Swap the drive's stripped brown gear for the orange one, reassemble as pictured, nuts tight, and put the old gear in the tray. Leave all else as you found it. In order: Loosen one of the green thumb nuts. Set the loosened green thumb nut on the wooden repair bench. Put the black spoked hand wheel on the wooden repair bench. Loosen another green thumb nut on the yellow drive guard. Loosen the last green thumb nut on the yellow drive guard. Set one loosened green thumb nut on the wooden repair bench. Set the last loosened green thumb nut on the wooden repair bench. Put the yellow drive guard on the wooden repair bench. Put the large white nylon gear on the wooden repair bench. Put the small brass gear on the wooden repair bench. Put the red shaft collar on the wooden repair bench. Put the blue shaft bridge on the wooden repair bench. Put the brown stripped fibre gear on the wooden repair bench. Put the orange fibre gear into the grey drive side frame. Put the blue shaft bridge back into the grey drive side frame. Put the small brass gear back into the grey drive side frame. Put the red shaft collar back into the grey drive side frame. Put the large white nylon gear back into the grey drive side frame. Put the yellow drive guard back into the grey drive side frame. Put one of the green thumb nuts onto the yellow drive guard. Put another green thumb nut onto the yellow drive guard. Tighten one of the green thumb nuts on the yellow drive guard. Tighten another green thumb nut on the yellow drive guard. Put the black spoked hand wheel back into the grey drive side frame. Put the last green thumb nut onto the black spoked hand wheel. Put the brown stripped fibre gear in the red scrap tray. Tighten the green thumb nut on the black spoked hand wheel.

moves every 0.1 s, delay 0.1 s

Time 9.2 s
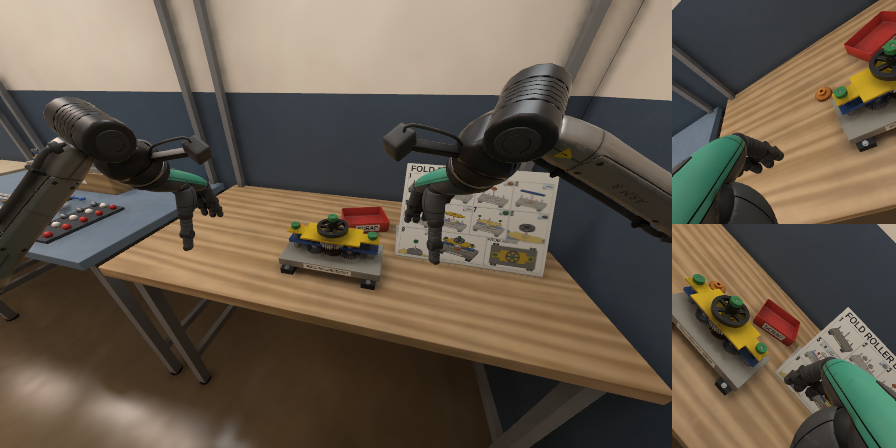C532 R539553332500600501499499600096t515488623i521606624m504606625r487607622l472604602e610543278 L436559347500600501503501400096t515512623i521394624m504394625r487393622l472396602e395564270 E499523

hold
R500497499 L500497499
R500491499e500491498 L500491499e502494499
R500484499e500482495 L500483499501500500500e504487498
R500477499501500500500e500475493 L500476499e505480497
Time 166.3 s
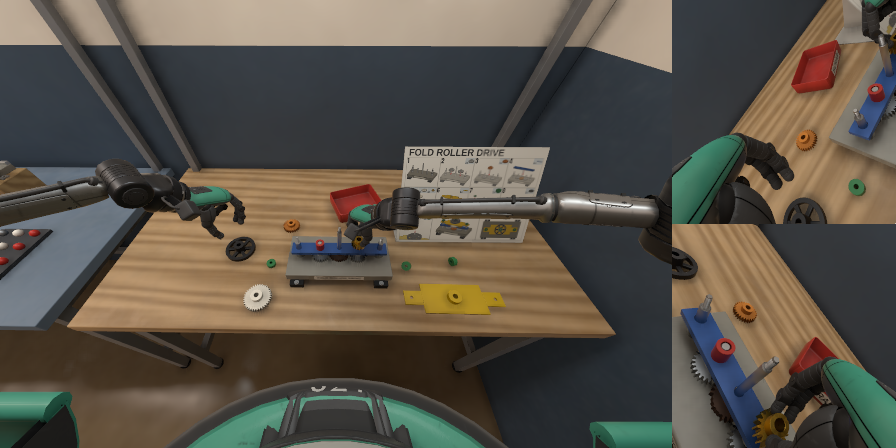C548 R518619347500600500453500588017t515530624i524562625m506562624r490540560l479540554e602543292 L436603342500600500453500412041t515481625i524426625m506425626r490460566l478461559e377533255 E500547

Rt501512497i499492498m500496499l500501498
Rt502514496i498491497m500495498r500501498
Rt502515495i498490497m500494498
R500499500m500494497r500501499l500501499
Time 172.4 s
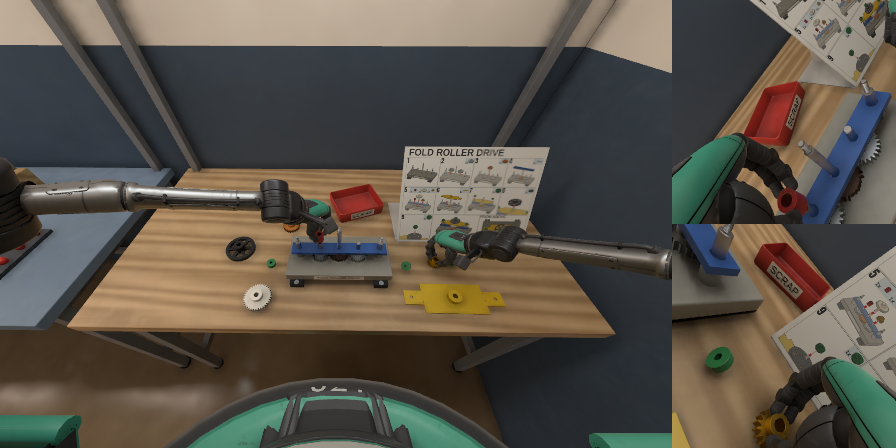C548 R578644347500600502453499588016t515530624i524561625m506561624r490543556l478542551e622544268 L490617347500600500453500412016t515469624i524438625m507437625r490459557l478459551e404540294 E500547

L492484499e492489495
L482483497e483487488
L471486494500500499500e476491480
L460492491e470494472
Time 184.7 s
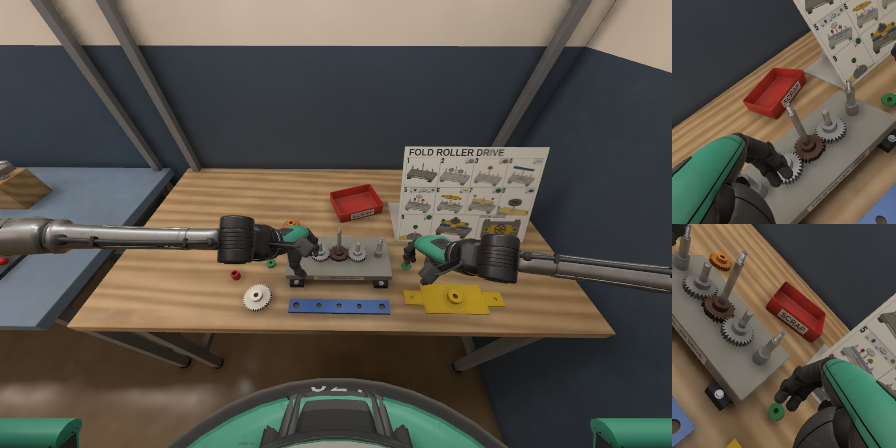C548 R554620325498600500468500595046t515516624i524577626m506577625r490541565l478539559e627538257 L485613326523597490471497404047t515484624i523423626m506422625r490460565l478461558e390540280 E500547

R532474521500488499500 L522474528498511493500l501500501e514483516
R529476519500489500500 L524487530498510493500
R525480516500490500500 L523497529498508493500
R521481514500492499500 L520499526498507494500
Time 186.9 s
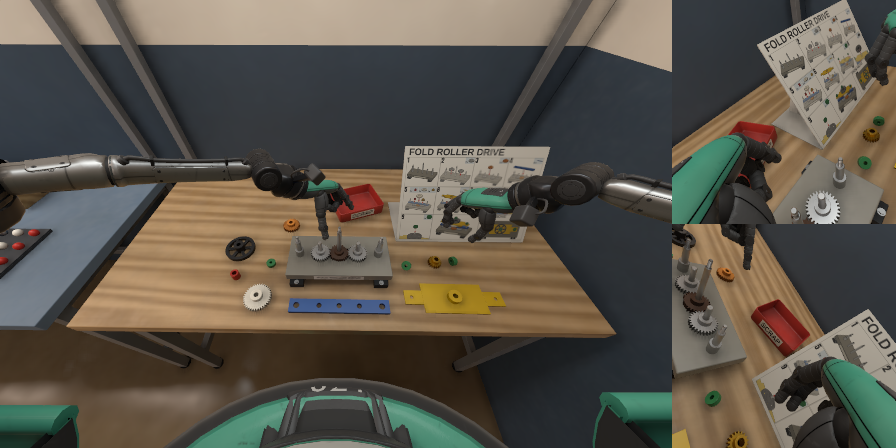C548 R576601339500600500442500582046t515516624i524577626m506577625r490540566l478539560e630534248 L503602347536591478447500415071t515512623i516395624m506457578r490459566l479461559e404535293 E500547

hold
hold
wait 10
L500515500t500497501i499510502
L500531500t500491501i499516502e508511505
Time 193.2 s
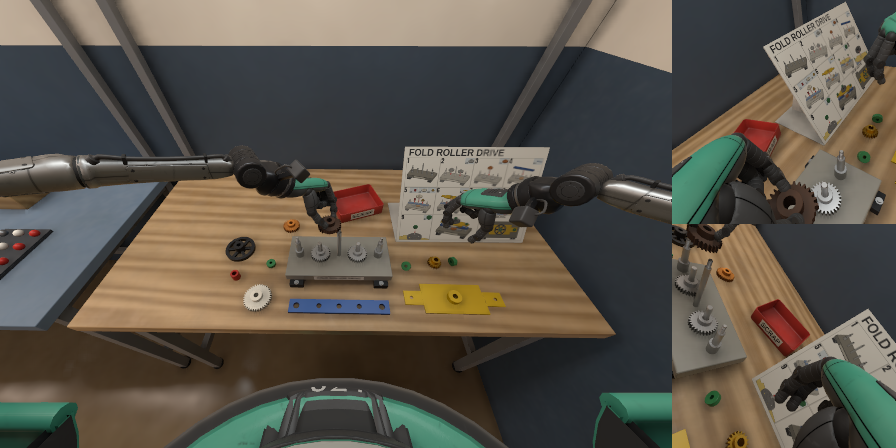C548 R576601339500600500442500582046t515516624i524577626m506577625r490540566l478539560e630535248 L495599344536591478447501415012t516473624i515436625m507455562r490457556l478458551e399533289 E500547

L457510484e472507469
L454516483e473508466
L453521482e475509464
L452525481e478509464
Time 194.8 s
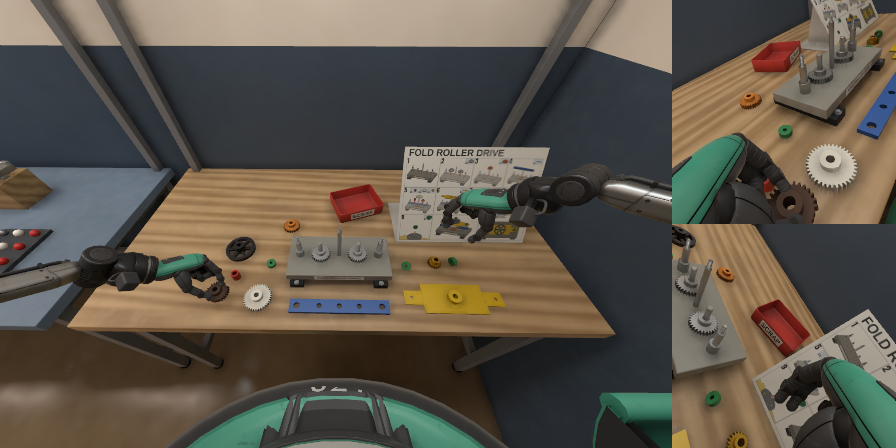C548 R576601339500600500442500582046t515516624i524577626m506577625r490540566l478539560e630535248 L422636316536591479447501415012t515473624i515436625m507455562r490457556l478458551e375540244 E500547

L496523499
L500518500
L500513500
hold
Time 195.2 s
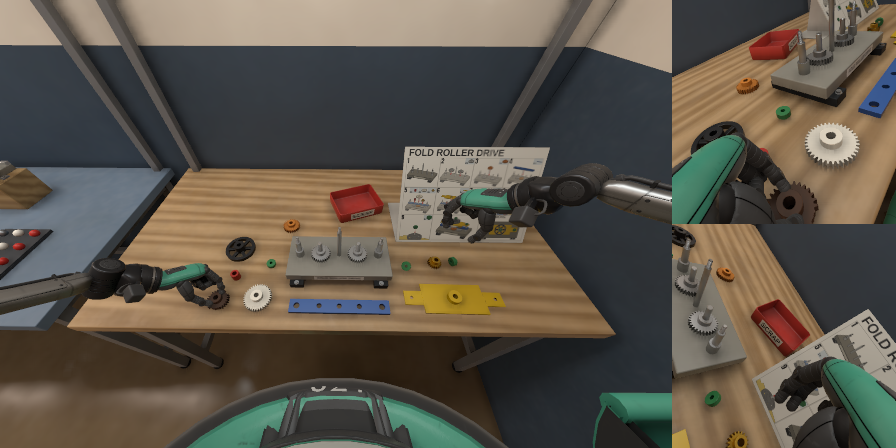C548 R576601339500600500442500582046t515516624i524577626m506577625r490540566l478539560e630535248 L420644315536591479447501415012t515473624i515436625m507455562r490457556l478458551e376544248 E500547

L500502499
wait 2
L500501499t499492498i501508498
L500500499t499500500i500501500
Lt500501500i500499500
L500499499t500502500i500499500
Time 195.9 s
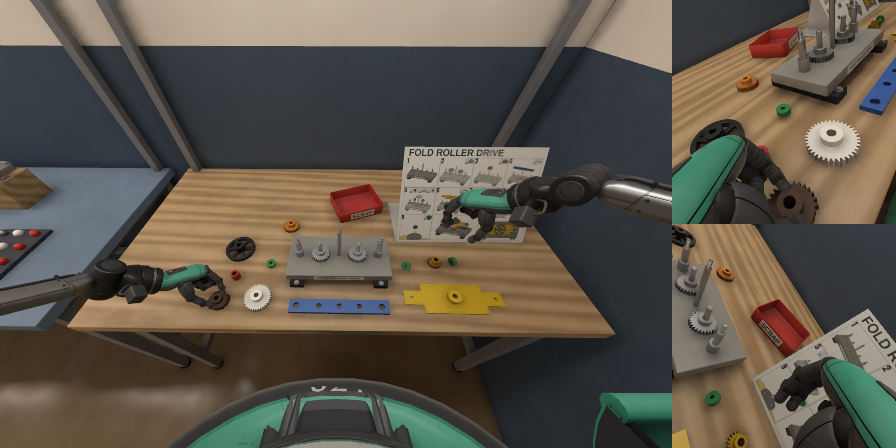C548 R576602339500600500442500582046t515516624i524577626m506577625r490540566l478539560e630535248 L420645315536591479447501415013t516473624i515435625m507455562r490457556l478458551e376544249 E500547

L500493499t500502500i500498500
L501485501t500503500i500498500
L504479507500498500500t500506500i500493500m500501504r500500503l501502502
L509478515500495500500i500494500m500502507r500501504l501502503
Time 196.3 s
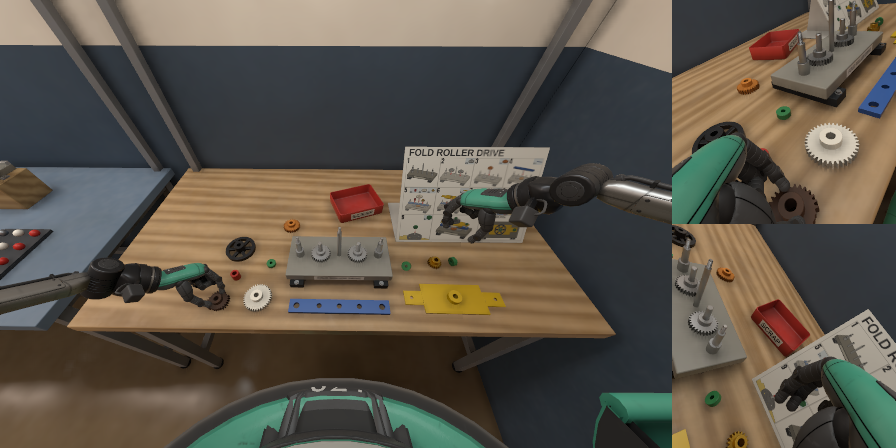C548 R576601339500600500442500582046t515516624i524577626m506577625r490540566l478539560e630535248 L420642315536591479447501415017t516475624i515432626m507455562r490457556l478458551e375543247 E500547

L516484527500494500500m500501508r500502507l500502506e502498513
L522492537500494500500t499501500m500501507l500501505e506502527
L526496544500494500500m500500505r500500504
L528497546499493500500r500500502
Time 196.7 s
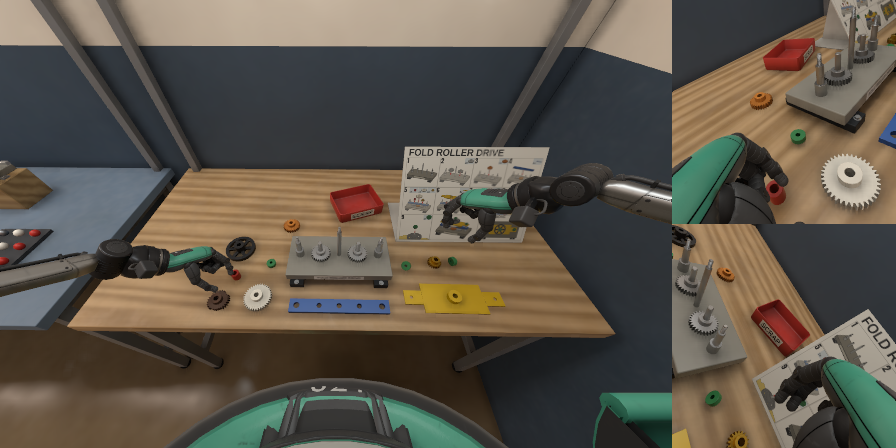C548 R576601339500600500442500582046t515516624i524577626m506577625r490540566l478539560e630535249 L427635326537591482454501411024t516480624i515426626m507457571r490459562l478461557e376542252 E500547

L529496547500493500500r500500502l501500502
L528496546500493500500m500499501
L528496546500492501500r500500502
L528496547500492501500r500501501e526497541
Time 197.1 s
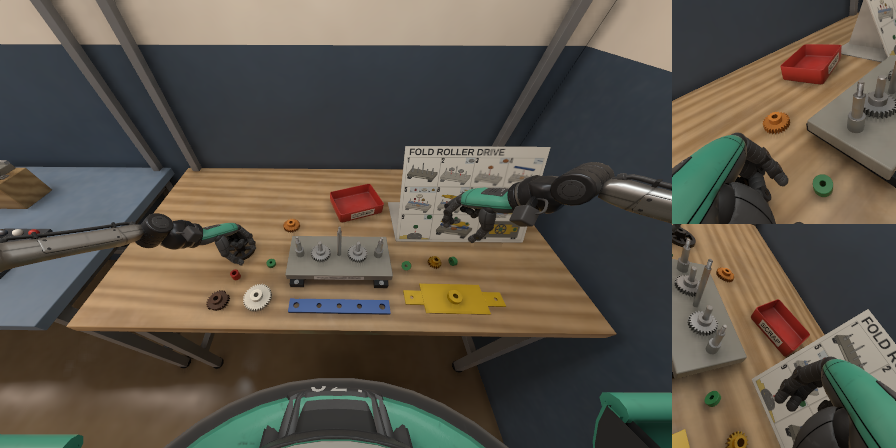C548 R576601339500600500442500582046t515516624i524577626m506577625r490540566l478539560e630534248 L438634345539591484462500407024t515480624i515426626m507457573r490459565l479461559e383544268 E500547

L528497546501493500500e529497540
L527497545501493500500e530499535
L524498541500493501500e531501532
L522499537500494501500e529505525
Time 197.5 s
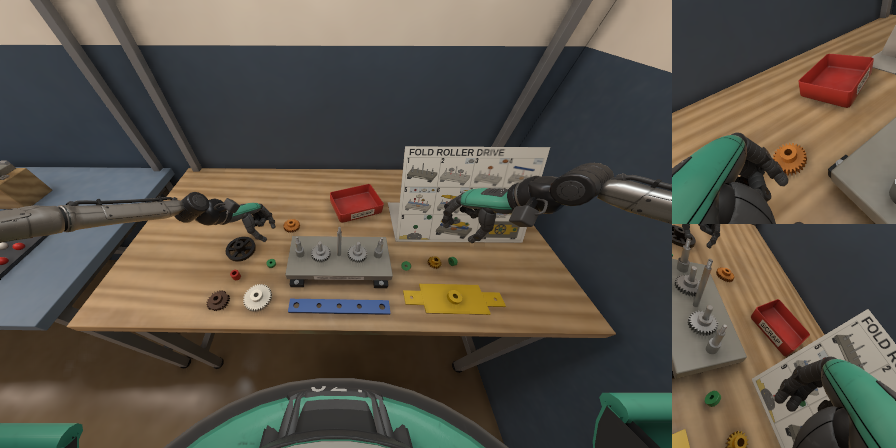C548 R576601339500600500442500582046t515516624i524577626m506577625r490540566l478539560e630534248 L450633365541590488472500404024t515480624i515426626m507456574r490460566l479461559e394544284 E500547

L519503531501494500500
L516508526501495500500
L512509521500496500500
L510509516500497500500
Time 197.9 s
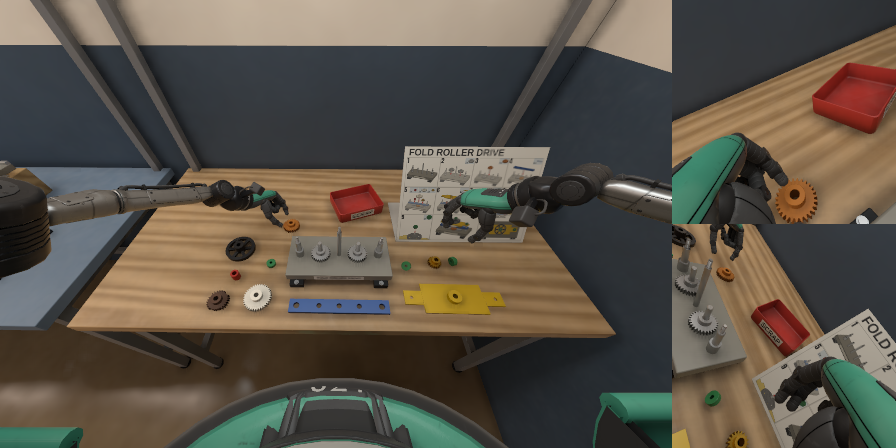C548 R576601339500600500442500582046t515516624i524577626m506577625r490540566l478539560e630535248 L458634379542590491480500402024t515480624i515426626m507456574r490460566l479461559e406547293 E500547

L506506509
hold
hold
hold
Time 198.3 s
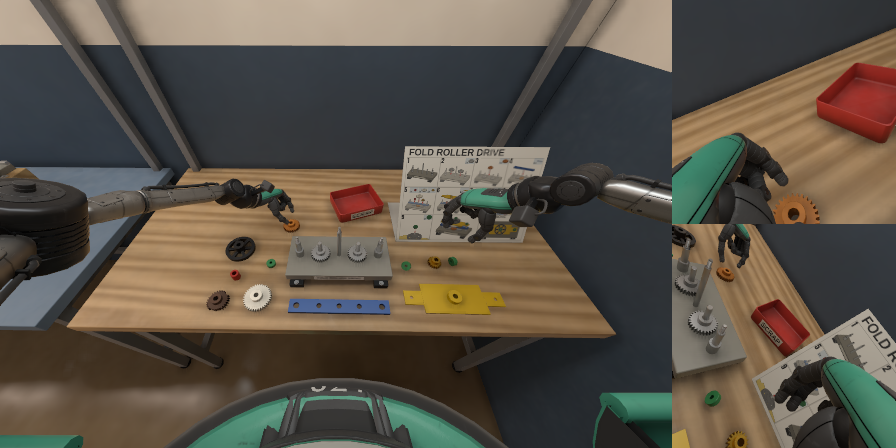C548 R576601339500600500442500582046t515516624i524577626m506577625r490540566l478539560e629535248 L461636383542590492482500402024t515480624i515426626m507456574r490460566l479461559e411551296 E500547

hold
L499507501
L499515501
L500517500
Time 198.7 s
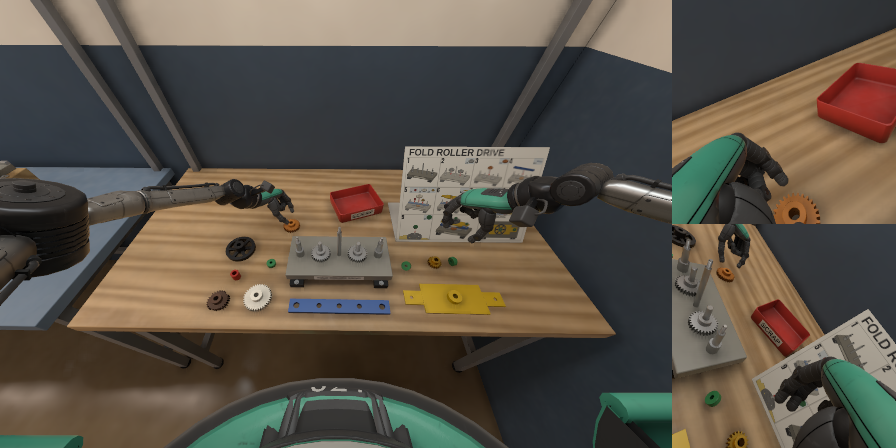C548 R576601339500600500442500582046t515516624i524577626m506577625r490540566l478539560e630535248 L461637384542591493482500402024t515480624i515426626m507456574r490460566l479461559e411552296 E500547

L500514500
L500511500
L500509499
hold
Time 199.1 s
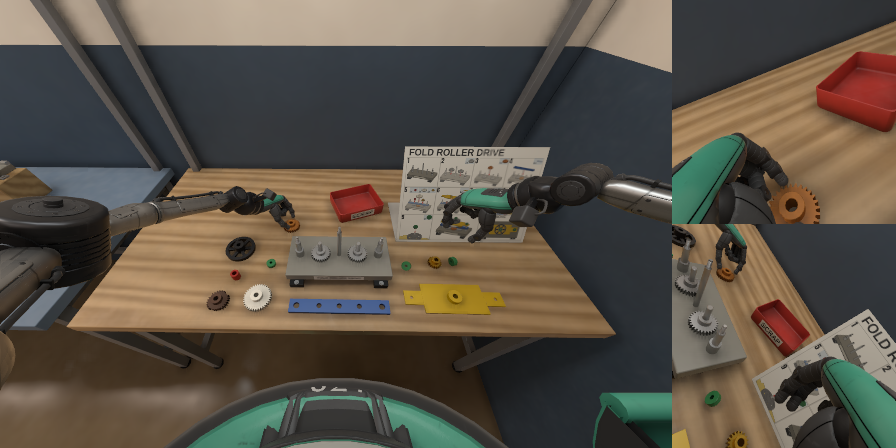C548 R576601339500600500442500582046t515516624i524577626m506577625r490540566l478539560e630535248 L461644384542590492482500402024t515480624i515426626m507456574r490460566l479461559e414557295 E500547

L499501500
hold
hold
Lt500497500i500504500
Lt500495500i500506500
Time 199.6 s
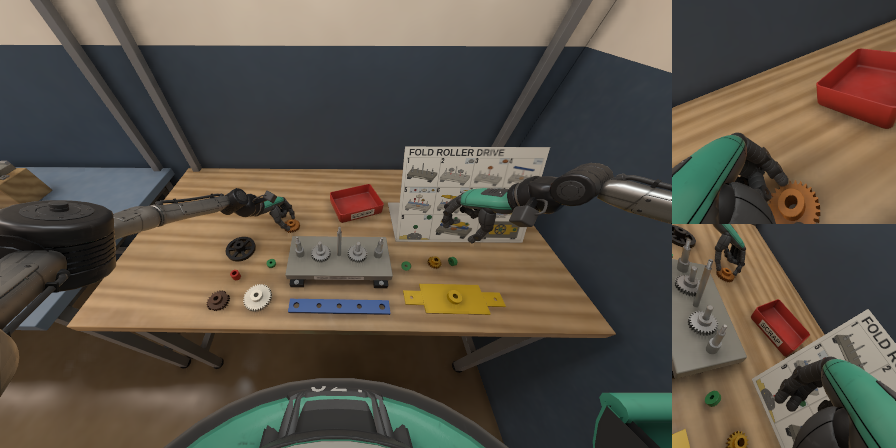C548 R576601339500600500442500582046t515516624i524577626m506577625r490540566l478539560e630535248 L460645384542591492482500402024t515480624i515426626m507456574r490460566l479461559e415559295 E500547

Lt500495500i500506500
Lt500496500i500506500
Lt500496499i500505499
Lt500491498i501510498m500500498r500499498l500500498
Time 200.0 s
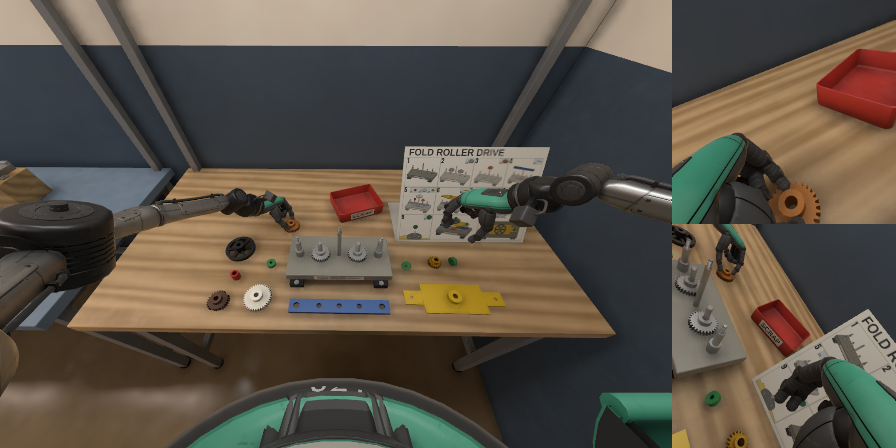C548 R576601339500600500442500582046t515516624i524577626m506577625r490540566l478539560e630534248 L460645384542591492482500402016t515475624i515433626m507456574r490460566l479461559e415558295 E500547

Lt501490498i502510497m500500497r500500497
L500498500t501490498i502510497m500500497l501500497
L500496500t501489498i501511497m500500497r500500497
L500491500t501488497i501511497m500500497r500500497l501499497
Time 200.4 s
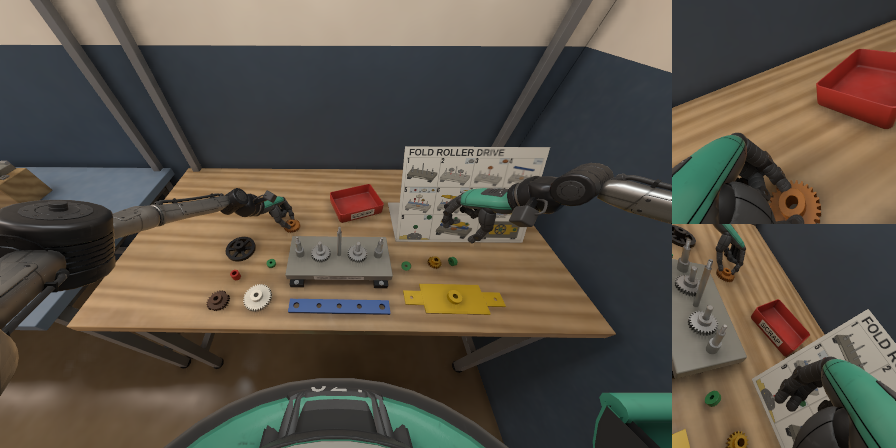C548 R576601339500600500442500582046t515516624i524577626m506577625r490540566l478539560e630535248 L460644384542591492482500402013t515474624i516436625m507456571r490460563l479461557e415558295 E500547

L500487500t501487497m500500497
L500481500t501486497i502512497m500500497r500500497l500500498
L500479500m500500497l500500498
L499486500i502513496m500500497r500499497l500500498
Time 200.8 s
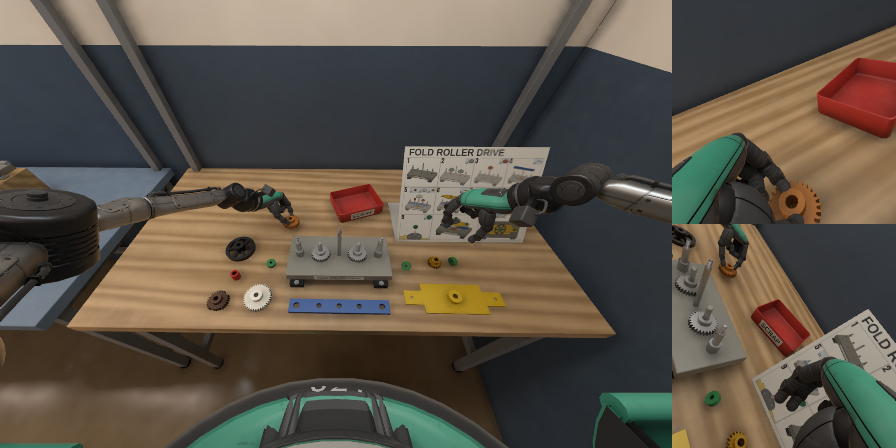C548 R576601339500600500442500582046t515516624i524577626m506577625r490540566l478539560e630535248 L460638384542591493483500402012t515472624i515435625m507456567r490460560l479460554e412554295 E500547

L500495499i502514496m500500497l500499498
Li502515495m500500497e501495502
Lt502486496m500499498r499499498l500499499
Ll500499499
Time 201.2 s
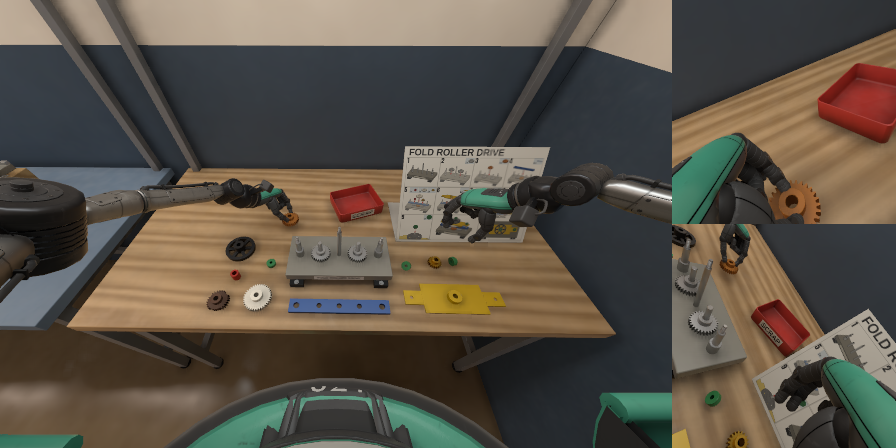C548 R576601339500600500442500582046t515516624i524577626m506577625r490540566l478539560e630534248 L460636384542591493482500402012t515473624i515436625m507456564r490459558l479460552e411550296 E500547

Lt502485496
L500498500t501484495i502515495r500498499l500499499
L501492500500501500500
L502484498500502501500i503516495
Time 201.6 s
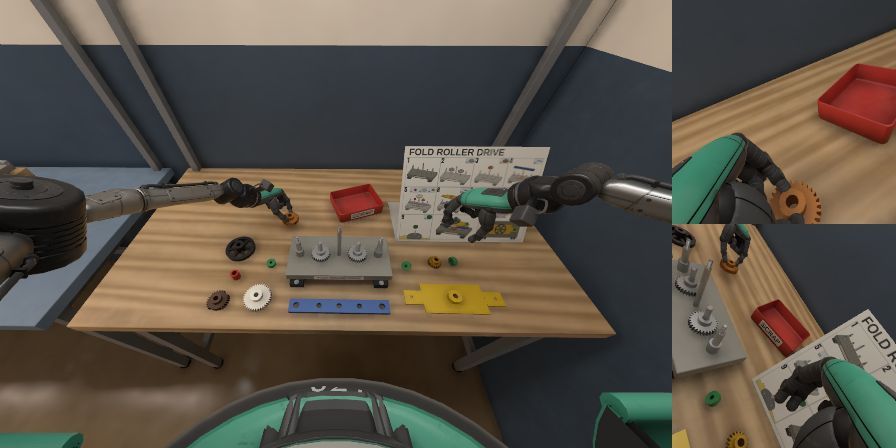C548 R576601339500600500442500582046t515516624i524577626m506577625r490540566l478539560e630534248 L460635384542590492482500402012t515472624i515436625m507455563r490458556l478458551e411550296 E500547

L507478494500504501500
L512475489500505500500
L519473484499506500500
L523471480499506500500
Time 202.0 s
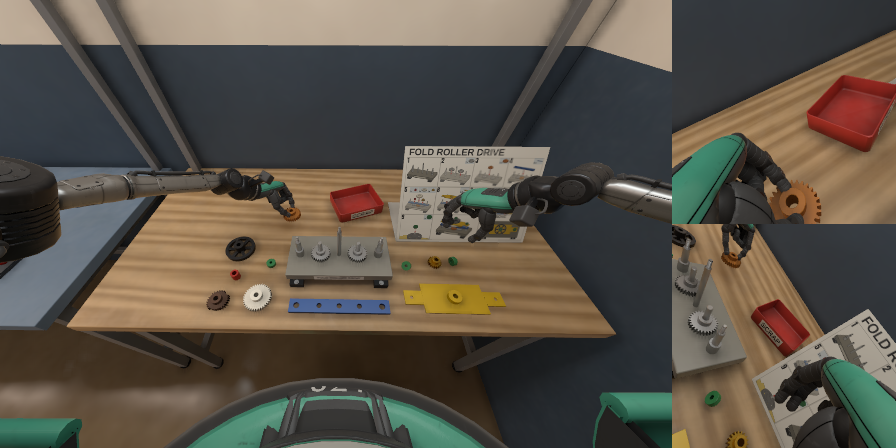C548 R576601339500600500442500582046t515516624i524577626m506577625r490540566l478539560e630534248 L464626380541591490477500403012t515472624i516436625m507455563r490457556l478458551e408543296 E500547

L526468477499507500500
L529466475499508500500
L530464474499509500500
L531465474499509500500
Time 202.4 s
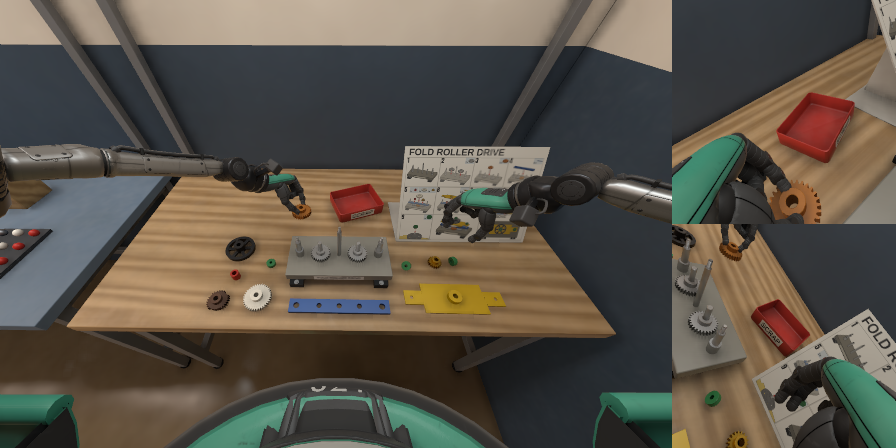C548 R576601339500600500442500582046t515516624i524577626m506577625r490540566l478539560e630534248 L476613371540591486467499406012t515472624i516436625m507455563r490457556l478458551e406530295 E500547

L530467474498508500500e499479496
L530470474498508500500e500484497
L530478474499508500500e501488498
L530487475500507500500
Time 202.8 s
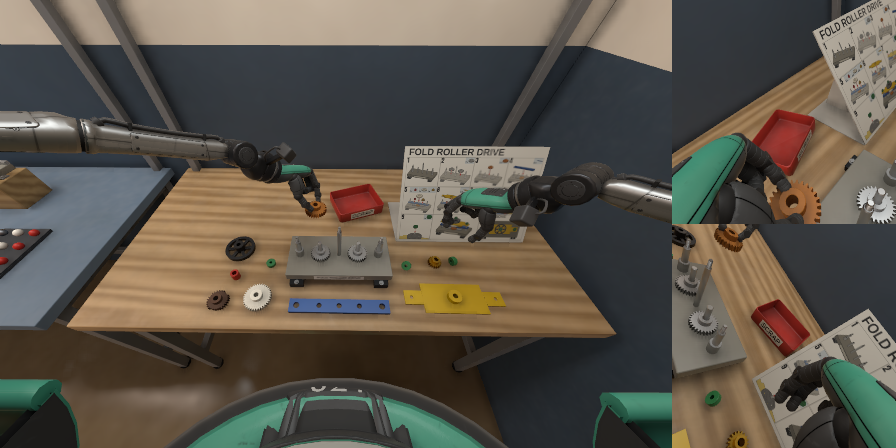C548 R576601339500600500442500582046t515516624i524577626m506577625r490540566l478539560e630535248 L488600360537591480456498410012t515472624i516436625m507455563r490457556l478458551e406521294 E500547

L527496477499506500500e506496503
L523498480499505500500t503484495i502516495e505499503
L520499483499504500500
L516499486499503500500
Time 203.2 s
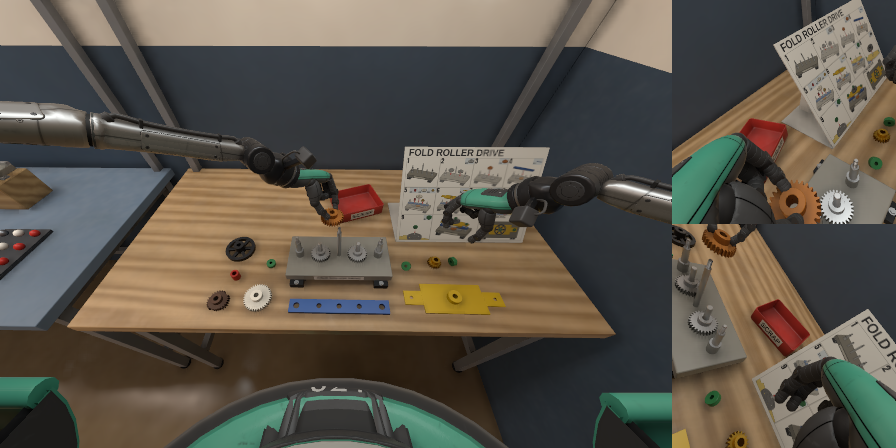C548 R576601339500600500442500582046t515516624i524577626m506577625r490540566l478539560e629535248 L499598350535590476449497414012t516472624i516436625m507455563r490457556l478458551e409518295 E500547

L509499492
L503500497500501499500
hold
hold
